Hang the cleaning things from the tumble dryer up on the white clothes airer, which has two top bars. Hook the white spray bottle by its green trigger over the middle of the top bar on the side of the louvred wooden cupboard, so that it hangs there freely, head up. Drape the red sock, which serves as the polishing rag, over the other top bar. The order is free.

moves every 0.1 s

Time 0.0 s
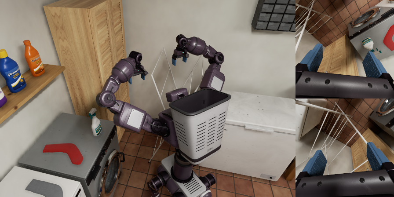C538 R564685596500600500414500448094e639680607 L482692543500600501414500448094e440682477

hold
L499507506501498501500e497503504
L496518514504495503500e493508509
L492532524506490506500
L487542530507486510500
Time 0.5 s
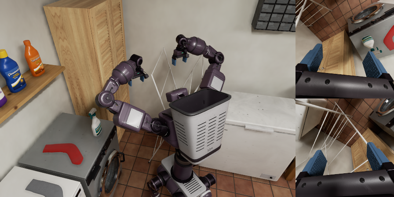C538 R564685596500600500414500448094e639680607 L480702551493600506421498439094e437684480

L483547531507483514500
L478549529507481517500
L474548526505480519500e501500518
L471546522503479520500e503498522
L470543517502479520500e503500525
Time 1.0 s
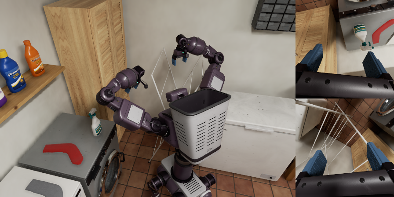C538 R564685596500600500414500448094e639680607 L467727565458590506451483414094e437686490

L469541513502479520500e504500526
L467539510501479520500e505499526
L466537508500479521500e505501529
L465535505501480522500e504505530
L464533503502481522500e504507530
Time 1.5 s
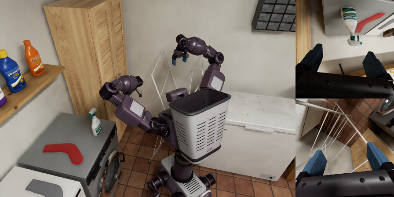C538 R564685596500600500414500448094e639681607 L449747570429568485495474403094e439687505

L463531500502481522500e502513531
L462531499502482523500e502515532
L461532499501483524500e501519533
L461532498501484524500
L459534496500484525500
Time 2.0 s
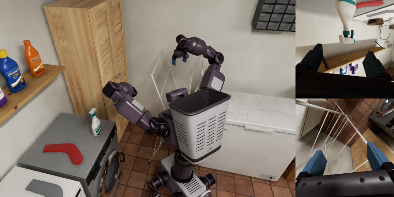C538 R564685596500600500414500448094e638681607 L428765569415535460536484408094e439696522

L456533495500485525500e500531532
L456533492499487524500e501531529
L456531489498489521500e501531525
L460527488498492516500e498527516
L468520488499495509500e493521504
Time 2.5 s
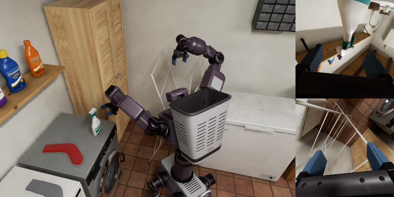C538 R563685596501600500414500448094e639680607 L405781564418502442558500418094e439713535

L480510491500498504500
L492502494
L499500499500500500500
hold
L500501501500500500470
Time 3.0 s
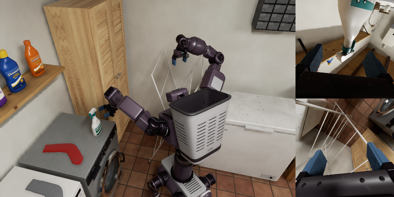C538 R564685596500600500414500448094e639680607 L402783562419500441559501419094e437716535

L497498496500499500500
L493495490500498500500
L487494485500497500500
L482494482500497500500
L479494480500498500500
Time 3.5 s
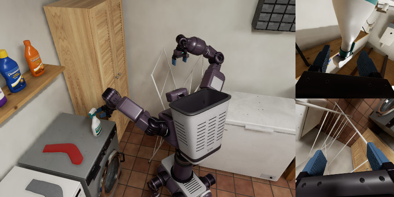C538 R564685596500600500414500448094e639680607 L396780555422500438562501422064e434714530

L478495479500498500500e493494484
L481497482e494496486
L485499487
L490500492
hold
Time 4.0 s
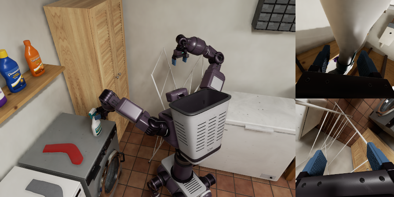C538 R564685596500600500414500448094e639680607 L387779548423500437563501423064e431713522

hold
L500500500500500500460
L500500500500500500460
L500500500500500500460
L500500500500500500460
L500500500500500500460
